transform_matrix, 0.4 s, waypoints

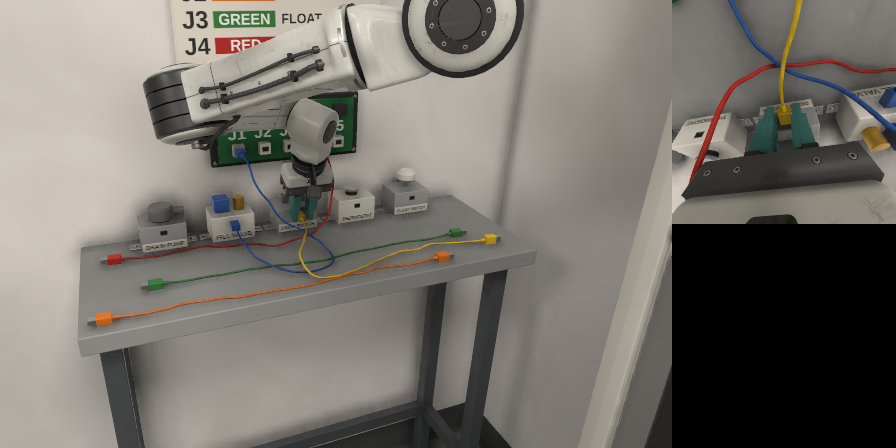R 845 0 901, 34 0 -94, 1 100 1, 23. Base. Camera -176 353 1371, 84 -36 -42, -38 -92 2
matrix: -0.939 0.011 0.343 0.845 0.012 1.000 0.001 0.000 -0.343 0.005 -0.939 0.901; gripper: 0.023
base: 0.000 0.000 0.000

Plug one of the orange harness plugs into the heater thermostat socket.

matrix: -0.937 0.002 0.350 0.842 0.003 1.000 0.001 0.000 -0.350 0.002 -0.937 0.903; gripper: 0.028
